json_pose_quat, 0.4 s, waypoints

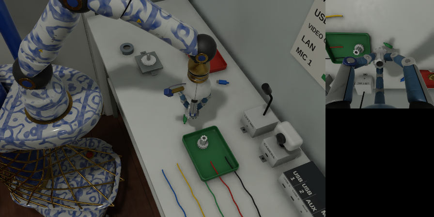R 549 -20 110, 0 0 -100, 8 100 0, 23, tips 0 -20 146, 17 10 146, -17 10 146. Base. Camera 471 -611 888, -2 60 -80, 100 6 2
{"arm": {"position": [0.549, -0.020, 0.110], "rotation": [0.001, 0.042, 0.999, -0.001], "gripper": 0.023, "thumb": [0.000, -0.020, 0.146], "index": [0.017, 0.010, 0.146], "middle": [-0.017, 0.010, 0.146]}, "base": [0.000, 0.000, 0.000]}

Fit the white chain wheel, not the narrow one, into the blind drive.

{"arm": {"position": [0.488, 0.088, 0.110], "rotation": [-0.003, 0.042, 0.999, 0.001], "gripper": 0.009, "thumb": [0.000, -0.010, 0.141], "index": [0.006, 0.003, 0.140], "middle": [-0.004, 0.002, 0.140]}}
